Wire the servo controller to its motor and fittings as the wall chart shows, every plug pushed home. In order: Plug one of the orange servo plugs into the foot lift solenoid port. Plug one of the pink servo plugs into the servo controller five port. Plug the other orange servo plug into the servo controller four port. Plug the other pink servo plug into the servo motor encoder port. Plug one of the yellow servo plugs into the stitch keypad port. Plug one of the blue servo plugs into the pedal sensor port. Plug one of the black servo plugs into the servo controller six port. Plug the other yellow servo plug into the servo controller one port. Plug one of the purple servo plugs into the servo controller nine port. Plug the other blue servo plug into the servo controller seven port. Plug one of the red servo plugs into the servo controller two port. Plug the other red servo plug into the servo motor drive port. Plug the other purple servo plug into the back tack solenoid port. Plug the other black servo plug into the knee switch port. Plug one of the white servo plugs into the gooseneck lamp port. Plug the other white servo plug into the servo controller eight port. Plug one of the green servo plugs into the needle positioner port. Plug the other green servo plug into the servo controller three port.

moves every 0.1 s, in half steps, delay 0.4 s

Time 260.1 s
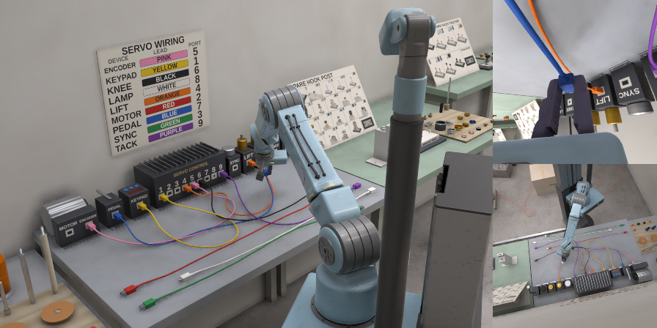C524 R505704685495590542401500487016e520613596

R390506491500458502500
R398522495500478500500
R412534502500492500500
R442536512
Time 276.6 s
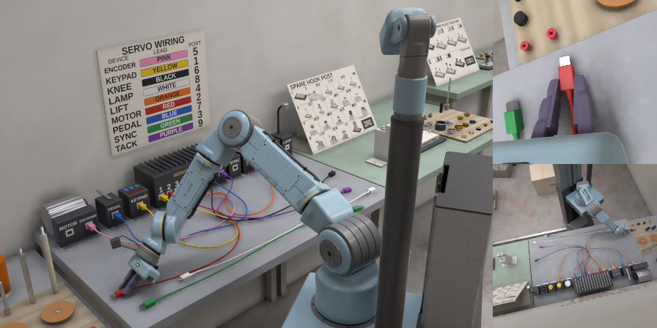C524 R411720546442564449443513581016e492626587

R462476552506548484500
R460488554504550488500
R462494552504552492500
R460498552504554498500
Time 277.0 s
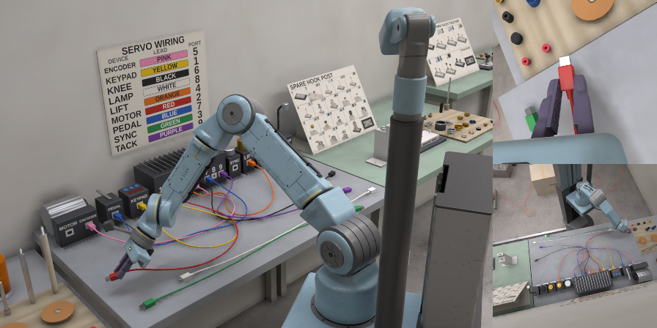C524 R407708551440573467464511592016e492609574

R460500552504554502500e486520510
R468502548506550504500e500532550
R472500542506542508500
R470498540508538512500
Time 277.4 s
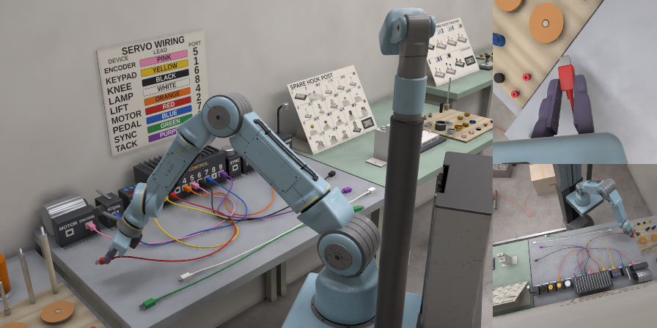C524 R400704562440579493502511599016e484603556

R464498544512544514500
R456500556518552516500
R444502570520550514500
R436506578518540510500
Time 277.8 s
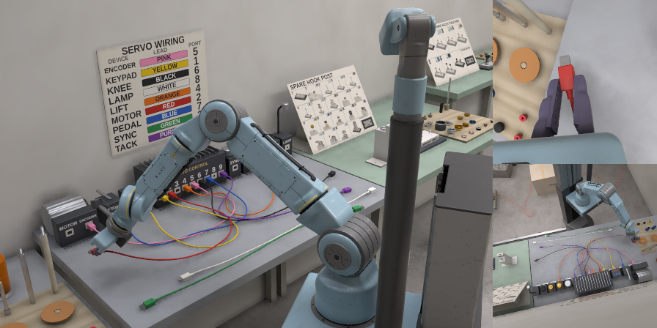C524 R392704573439577518537508593016e483609561

R438518578512524506500
R448532566506510500500
R462534550
R472532532
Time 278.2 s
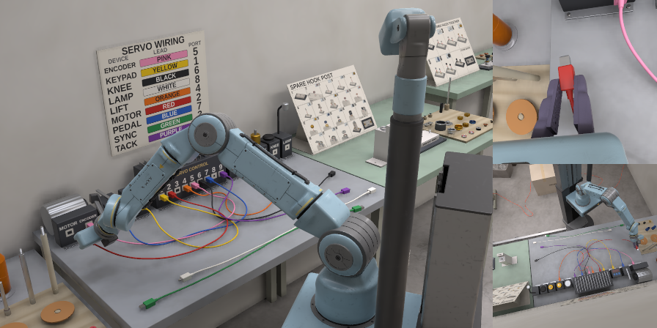C524 R383704585443567547566503575016e475617558

R486518518500500500500
R494508508
hold
hold
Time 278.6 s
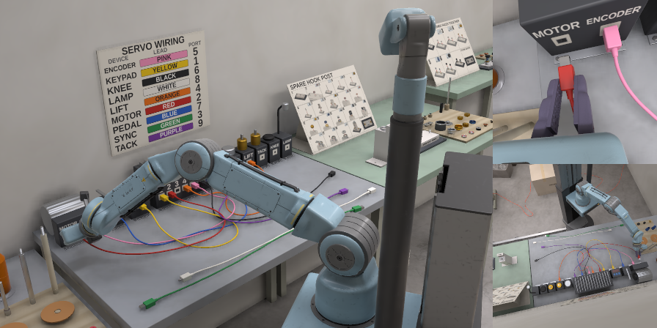C524 R371710599449564558575500566016e466634559

hold
hold
R496500500
R490500500
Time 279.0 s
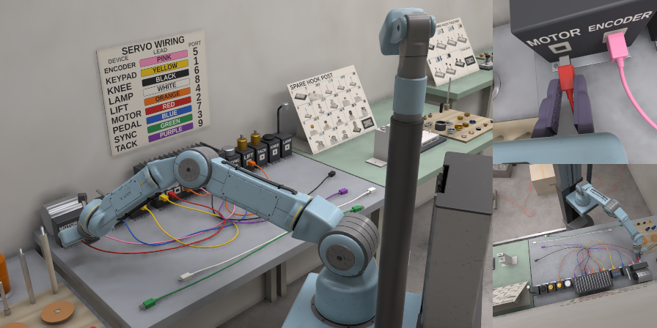C524 R369712602449563558575500566016e465638560

R488500504
R488498510
R490500512
R490500512
R490500512502500500500
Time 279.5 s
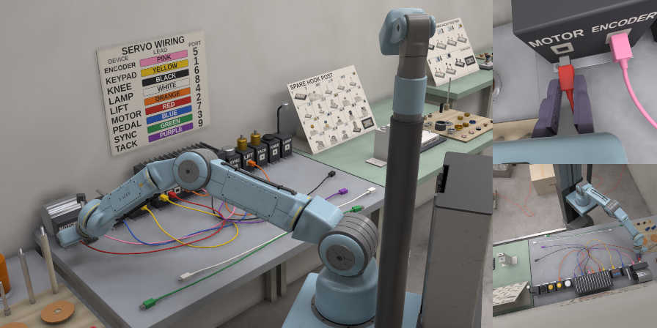C524 R368712602449564558575500566016e465640560

R488498514
R486498516
R486498518502500502500
R482498520
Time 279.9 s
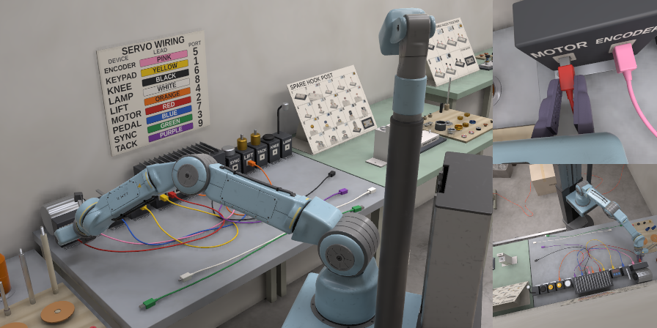C524 R366712604449564558575500566016e464643561

R484498518502500504500
hold
hold
R492498508502500502500
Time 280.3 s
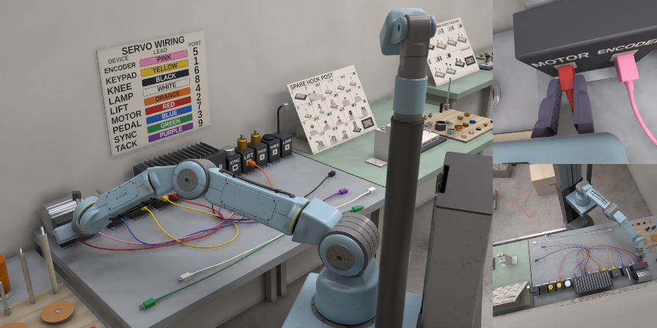C524 R364712606449564558575499566016e463647562

R500498500500500500500
R502500498
R502500498500500500510
R502500498500500500505
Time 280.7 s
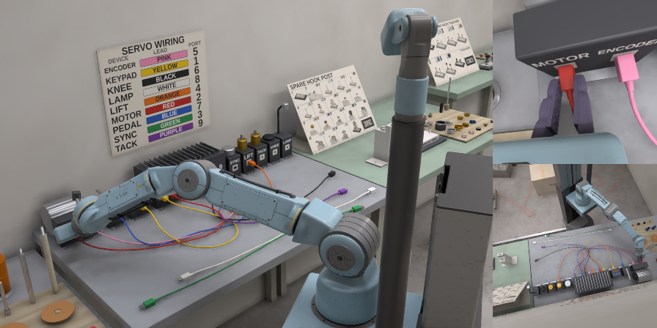C524 R364712606450565557575499566016e463648562

hold
hold
R500496498
R510478488
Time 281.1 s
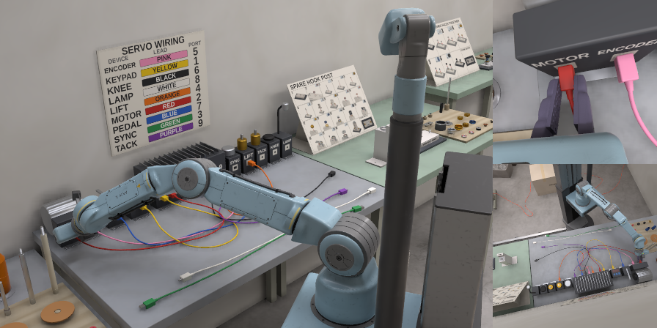C524 R364712606450565557575499567019e464647562

R524460472
R544456450e526410488
R560468434e530402478
R570480422e530406466
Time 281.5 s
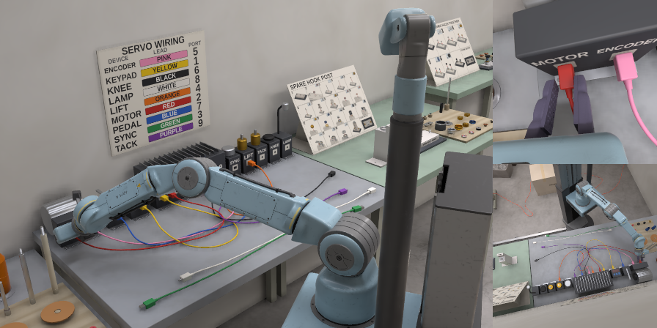C524 R365712605450565557575499567021e464646562

R576492414e528418460
R574498420e524434462
R566500428e520448466
R542502456
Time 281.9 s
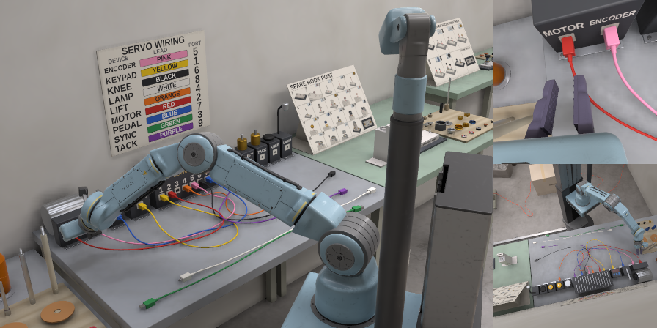C524 R375703593449564557574500567021e469628559

R516504484
hold
hold
hold
